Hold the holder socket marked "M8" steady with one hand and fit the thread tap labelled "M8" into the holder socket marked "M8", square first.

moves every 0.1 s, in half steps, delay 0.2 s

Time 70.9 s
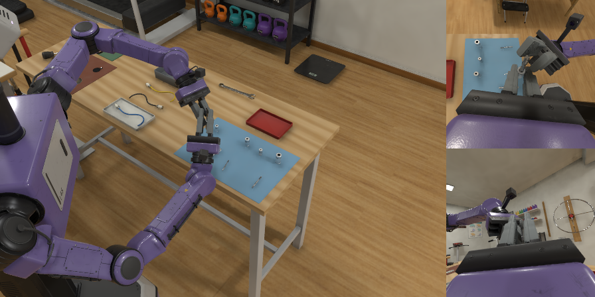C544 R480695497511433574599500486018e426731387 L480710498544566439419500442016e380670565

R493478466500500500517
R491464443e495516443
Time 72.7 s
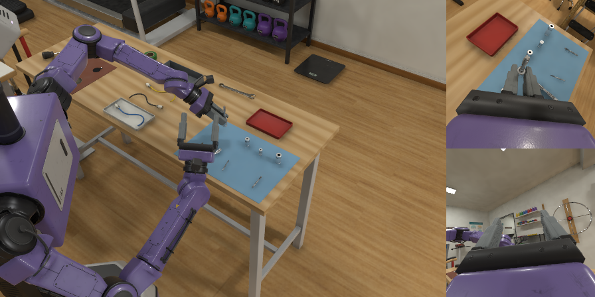C544 R477682475511434574599500485081e425734366 L495737530574567489486499401016e380674566

L509558519
L504542511
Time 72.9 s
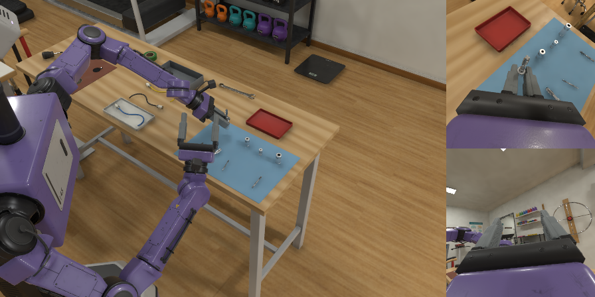C544 R477682475511434574599500485081e425734366 L496743533575566496495500400016e383675565

L501528503
hold
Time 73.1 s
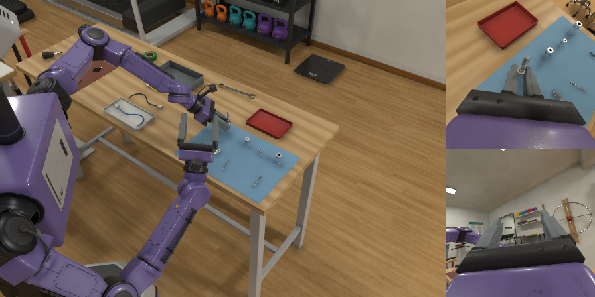C544 R477682475511434574599500485081e425734366 L497747534575566497496500400016e384675565

hold
hold
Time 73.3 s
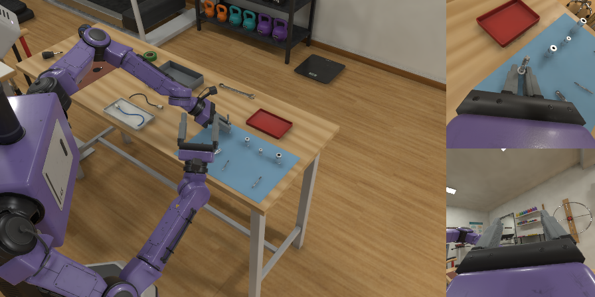C544 R477682476511434574599500485081e425734366 L497749535575566497497500400016e385676564

hold
L500502500499500502514
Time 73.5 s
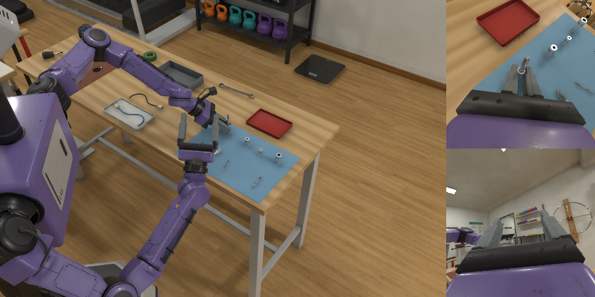C544 R477682475511434574599500485081e425734366 L497749535575566497497500400016e385676564

hold
hold
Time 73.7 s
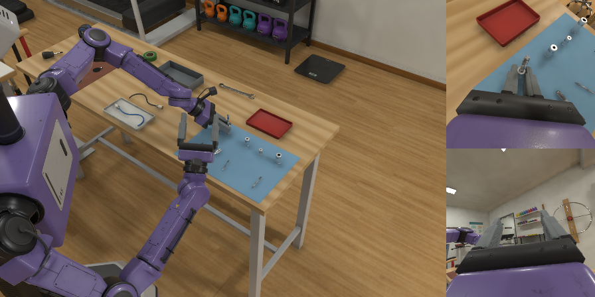C544 R477682475511434574599500485081e425734366 L497749535575566497497500400016e385676564

L500500500
L497498501
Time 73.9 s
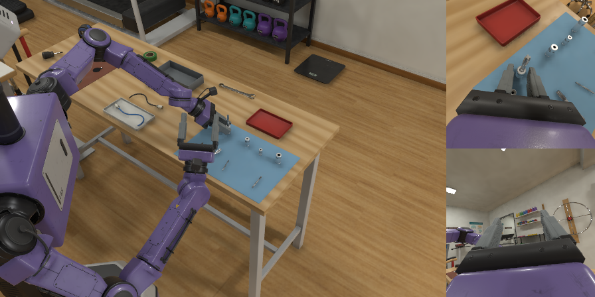C544 R477682475511434574599500485081e425734366 L497749535575566497497499400030e385676564

L489492499
L476482500500500500514
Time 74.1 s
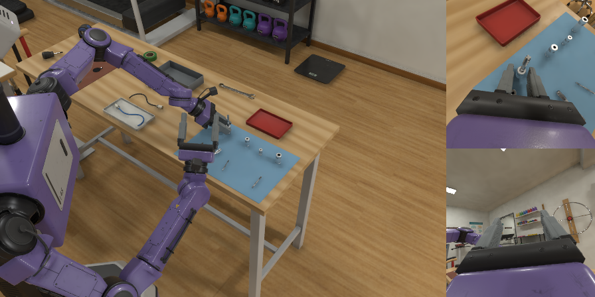C544 R477682475511434574599500485081e425734366 L497749535575566497497499400030e386676564

L453466503
L430448503500500500518
